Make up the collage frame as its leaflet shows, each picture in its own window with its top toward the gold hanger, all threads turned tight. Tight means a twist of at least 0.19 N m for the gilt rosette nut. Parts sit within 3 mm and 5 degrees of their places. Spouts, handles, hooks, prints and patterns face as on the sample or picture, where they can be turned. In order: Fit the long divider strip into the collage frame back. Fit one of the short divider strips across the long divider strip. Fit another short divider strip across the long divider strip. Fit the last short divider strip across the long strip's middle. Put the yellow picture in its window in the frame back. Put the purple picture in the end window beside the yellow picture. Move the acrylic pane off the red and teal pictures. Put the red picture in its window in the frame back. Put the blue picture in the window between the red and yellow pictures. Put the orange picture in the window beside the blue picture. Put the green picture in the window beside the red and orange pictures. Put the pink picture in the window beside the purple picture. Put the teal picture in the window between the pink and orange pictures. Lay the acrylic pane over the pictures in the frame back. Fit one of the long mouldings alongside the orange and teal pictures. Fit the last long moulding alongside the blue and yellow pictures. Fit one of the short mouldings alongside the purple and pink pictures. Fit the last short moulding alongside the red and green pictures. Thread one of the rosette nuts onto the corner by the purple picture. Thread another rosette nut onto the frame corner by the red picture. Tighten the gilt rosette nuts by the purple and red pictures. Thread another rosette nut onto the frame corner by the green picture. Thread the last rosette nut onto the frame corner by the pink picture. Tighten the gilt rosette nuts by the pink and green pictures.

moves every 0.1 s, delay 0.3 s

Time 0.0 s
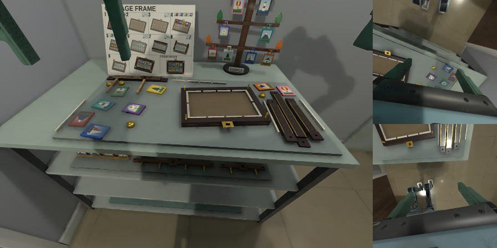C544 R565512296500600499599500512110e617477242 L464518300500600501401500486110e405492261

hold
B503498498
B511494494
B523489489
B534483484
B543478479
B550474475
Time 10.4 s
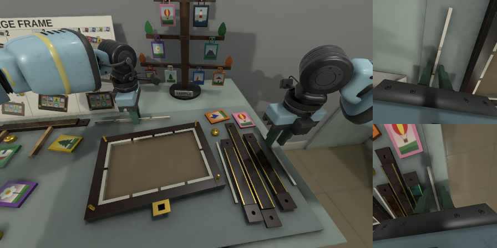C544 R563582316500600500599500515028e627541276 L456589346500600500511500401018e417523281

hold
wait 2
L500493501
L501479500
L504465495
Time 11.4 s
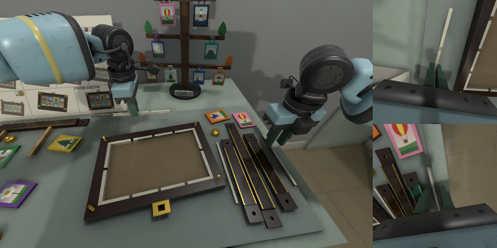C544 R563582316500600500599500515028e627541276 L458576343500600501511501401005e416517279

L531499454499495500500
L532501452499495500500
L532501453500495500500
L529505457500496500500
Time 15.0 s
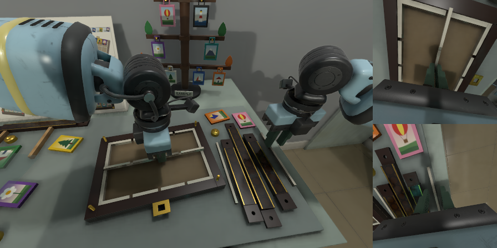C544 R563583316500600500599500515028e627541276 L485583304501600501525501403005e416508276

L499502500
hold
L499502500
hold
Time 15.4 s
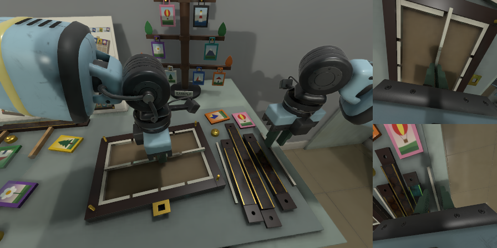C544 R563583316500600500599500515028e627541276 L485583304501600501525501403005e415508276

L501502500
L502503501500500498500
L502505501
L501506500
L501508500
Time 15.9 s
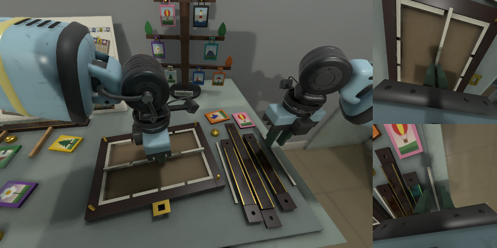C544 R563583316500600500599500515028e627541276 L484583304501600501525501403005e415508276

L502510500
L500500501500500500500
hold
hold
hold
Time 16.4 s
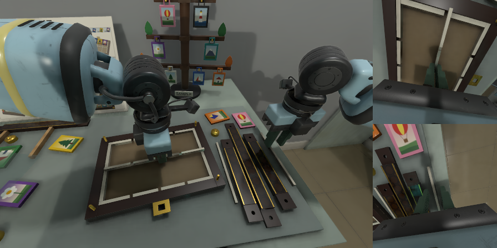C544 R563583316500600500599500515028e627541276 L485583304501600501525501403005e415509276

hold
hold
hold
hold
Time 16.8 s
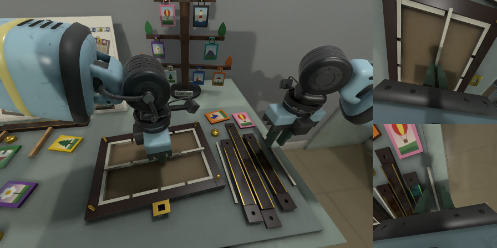C544 R563583316500600500599500515028e627541276 L485583304501600501525501403005e415509276

hold
L499501499500500501500
L498502499500500502500
L498503499500500503500
L498505500
L499507500
L501507500
L502508500499500502500
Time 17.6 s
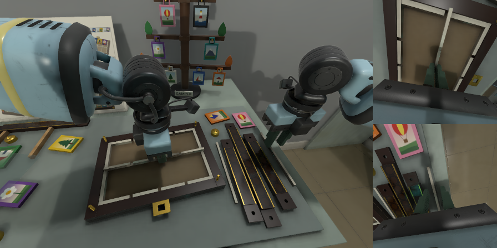C544 R563583316500600500599500515028e627541276 L484583304500600502525502403005e415508276

L502510500499500501500
L500500501500500500500
hold
hold
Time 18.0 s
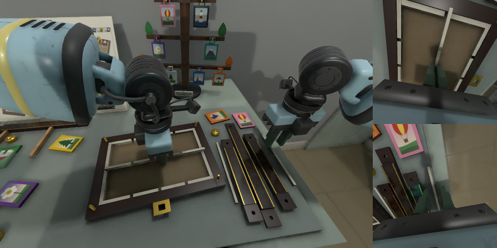C544 R563583316500600500599500515028e627541276 L485583304500600502525502403005e416509276

L500501499
hold
hold
L499500500
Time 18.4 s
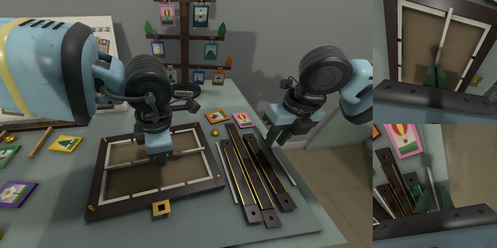C544 R563583316500600500599500515028e627541276 L485583304500600502525502403005e416509276

L498500499
L497500499500500499500
hold
L500500500
L503500501
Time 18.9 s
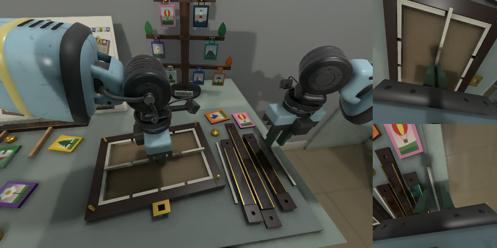C544 R563583316500600500599500515028e627541276 L484583304500600502525502403005e415508276

L504500501
hold
L501501500
L499501500
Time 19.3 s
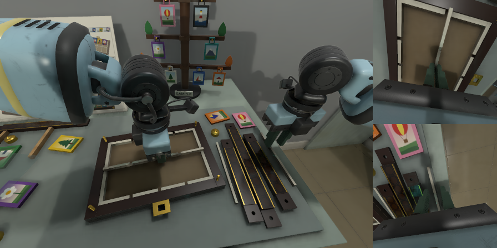C544 R563583316500600500599500515028e627541276 L485583304500600502525502403005e415509276

L498502500
L499504500
L500506500
L500508500
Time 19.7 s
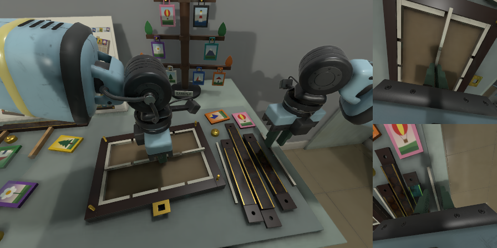C544 R563583316500600500599500515028e627541276 L485583304500600502525502403005e415509276

L500510500
L500500500
hold
hold
L500501500
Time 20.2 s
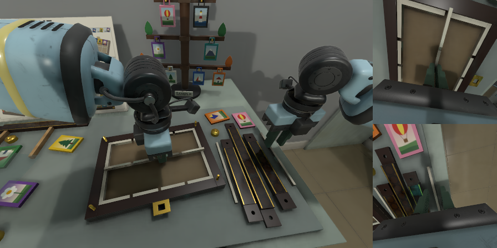C544 R563583316500600500599500515028e627541276 L485583304501600502525502403005e415509276

hold
hold
hold
hold
hold
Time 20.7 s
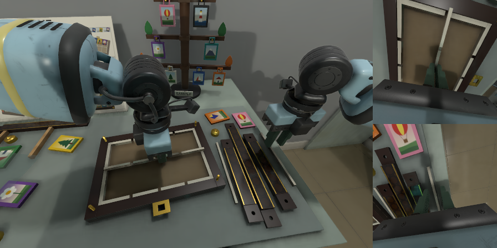C544 R563583316500600500599500515028e627541276 L484583304500600502525502403005e415509276

L499500500
L497498501500500501500
L496497502500500502500
L497498502
L499502502500500501500
L501503501
L503503500
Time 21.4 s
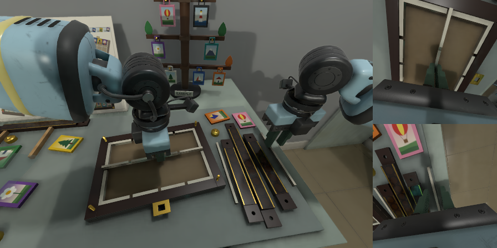C544 R563583316500600500599500515028e627541276 L483582305498600502525502403005e415508276

L503502500501500499500
L502503501
L501503501500500498500
L501503500500500499500
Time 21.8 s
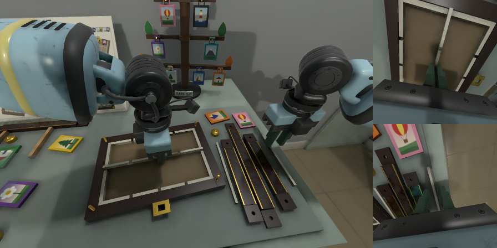C544 R563583316500600500599500515028e627541276 L484584305498600503525503403005e416509276

L501503500
L501503500500500499500
L501504500
L501505500
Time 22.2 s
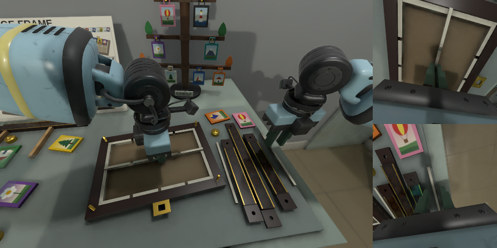C544 R563583316500600500599500515028e627541276 L484585305500600503525503403005e415510276

L500504500
L501503500501500499500
hold
hold
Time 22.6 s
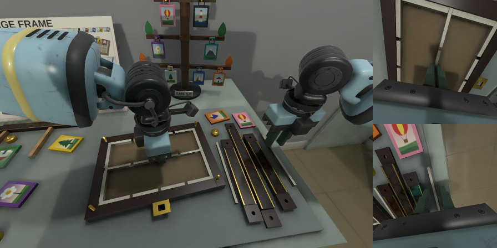C544 R563583316500600500599500515028e627541276 L484586305500600502525502403005e415511277

L500500500500500500500
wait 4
L500500500500500500510
hold
hold
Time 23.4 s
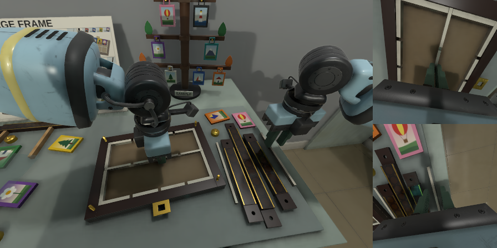C544 R563583316500600500599500515028e627541276 L484586305499600503525503403005e415510276

hold
L500502500
L500504500500500499500
L500500500500500500500
L500500500500500500500
hold
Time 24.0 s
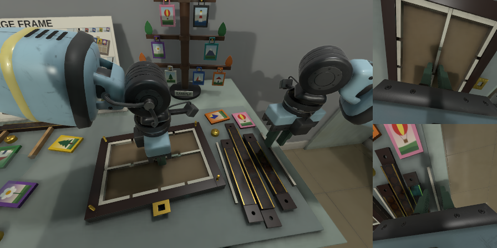C544 R563583316500600500599500515028e627541276 L484586305500600503525503403015e415511277

hold
hold
hold
R499505495500500500490 L500489500
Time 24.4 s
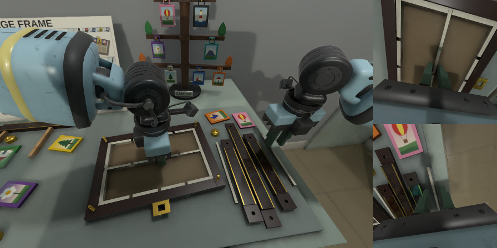C544 R563583316500600500599500515028e627541276 L484586305500600503525503403015e415510276

R498510491500501500500 L500480500
R499511493 L500485500
R499509498 L500495500
R499508500
R500507500
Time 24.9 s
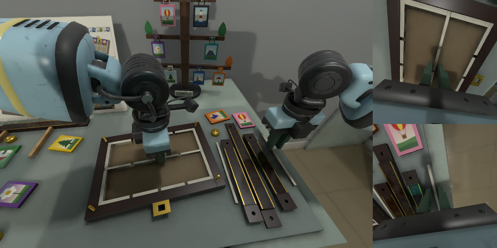C544 R562585314500600500599500514018e628542275 L484580305500600503525503403015e414508275

hold
R501502500500500500482
hold
hold
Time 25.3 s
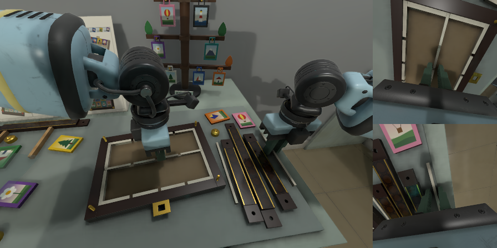C544 R562588314500600500599500514018e628543275 L484580305500600503525503403015e414508275

hold
hold
hold
R499488500 L498486500
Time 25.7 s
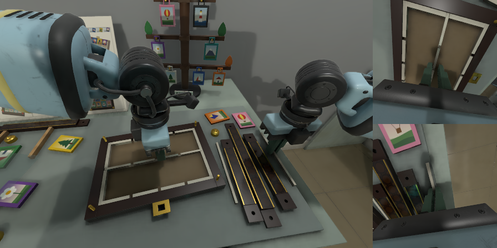C544 R563588314500600500599500514005e628543275 L484580305500600503525503403015e414508275

R498473500 L493473498500498500513
R490462500 L473476494500491499500e472498487
R479463500500499500500 L452489489499485500500e453508481
R462475500500498500500 L439497487499482500500e445517476
R449488499500498500500 L438499486499481500500
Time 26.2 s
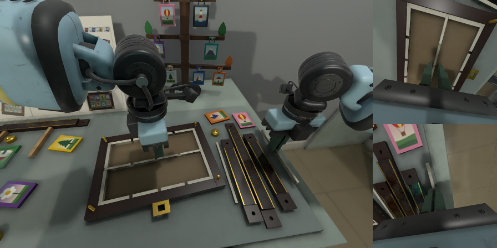C544 R562581314500600500599500514005e626540277 L481573304500600503528503404025e409506272

R442497499499497500500e455493533 L437501486499481500500
R438500499500497500500e451494531 L436501486500481500500e450520459
R437500499500497501500e447497528 L435500486500480500500
R436500499500497501500e445498524 L435500485499480500500
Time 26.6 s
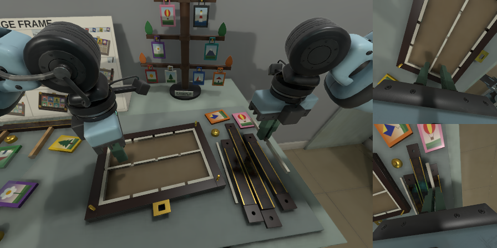C544 R544571313500600500599500517005e611536289 L456571298500600502553502415028e386512258

R438500499500497501500e445496519 L437500486499481501500
R440501499500497501500e445495514 L438500486499481501500
R443505499500497500500 L437500486499480500500e476524453
R450510499501498500500 L436500486500480500500
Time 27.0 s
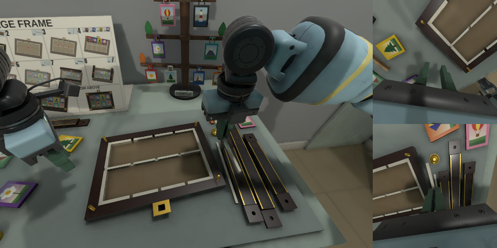C544 R517571313501600500598500521005e588534299 L428571291500600502575501434028e368520238

R469520499501499501500 L436501486500481500500
R490527499500499501500 L438499487500481500500
R500520500 L438500487499481500500
R501507501 L437500487500481500500
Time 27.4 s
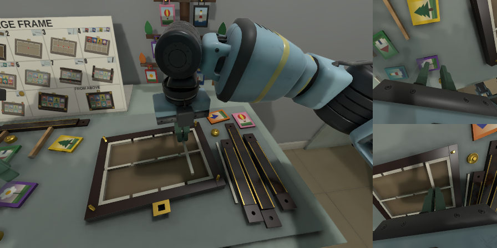C544 R495574312501600500597499525005e569535302 L401572284500600501591501459028e360530217

L437500486500481500500
L437501486500481501500
L441503488500482501500
L447508490500484500500
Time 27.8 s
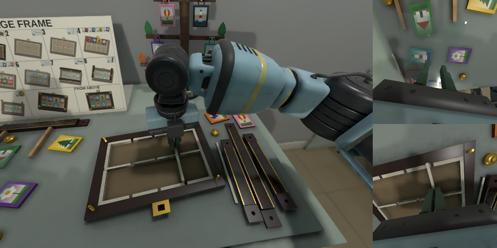C544 R494581312500600500597500525005e569539302 L370572277501600501600499491028e358536203

L466519494499489500500
L488527498
L498520501
L500507501
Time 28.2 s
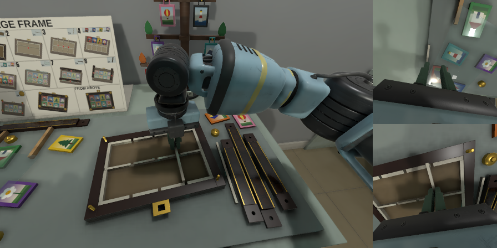C544 R494581312500600500597500525005e569539302 L349574272501600501599499513028e358538198

hold
L501500500
hold
hold
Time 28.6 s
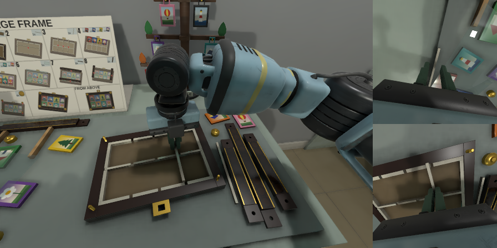C544 R494581312500600500597500525005e569538302 L347581272501600500599500514028e358538197

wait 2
R501500500501500500500
R503499499502500501500
R505499499503501501500
R504500499
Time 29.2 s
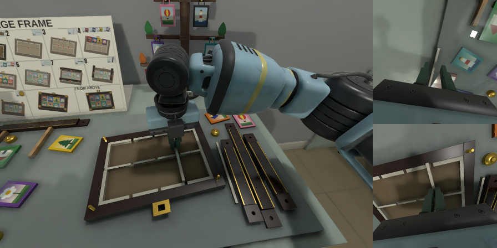C544 R494581312500600500597500525005e569538302 L348581272500600500599500514028e358538197

R502502500501500500500
R501503500
R501503499
R501503499
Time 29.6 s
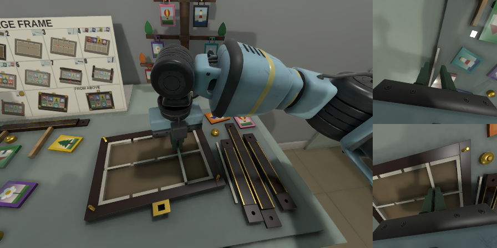C544 R495581312499600503597500524005e571539302 L348581272500600500599500514028e358538197

R500503499498500500500
R500504499498500499500
R500503499
R500504500500500500500 L500500500
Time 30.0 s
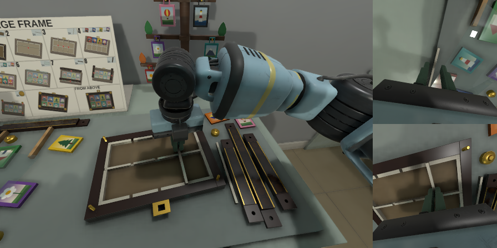C544 R496582311499600502597500524005e572539302 L348581272500600500599500514028e358538197

R501504500499500500500
R501504500
R501505500
R500505500
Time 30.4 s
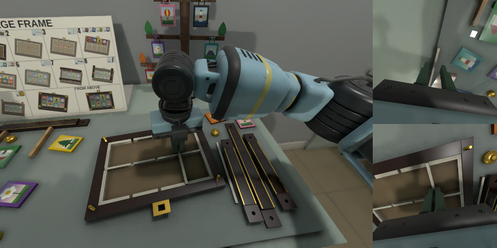C544 R496584311500600501597500524005e571540302 L348581272500600500599500514028e358538197

hold
hold
hold
hold
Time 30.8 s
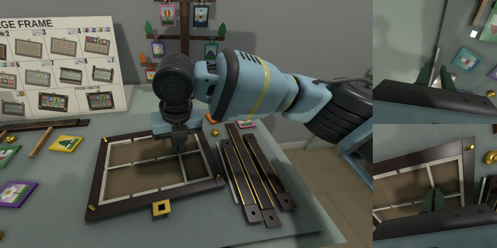C544 R495585311500600500597500524005e571541302 L348581272500600500599500514028e358538197

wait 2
R501501500499500500510 L500510503500500500490
R500500500 L500519505
R501491500 L500519504
R501482501e500487500 L500512502
R500485501 L500508500
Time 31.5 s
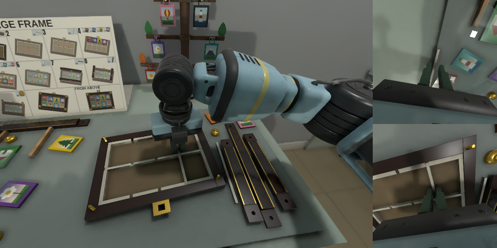C544 R496585311500600499597500524015e571541302 L348585273500600500599500514018e358539197

R500494500 L500507500
L500505500
hold
L500504500500500500482
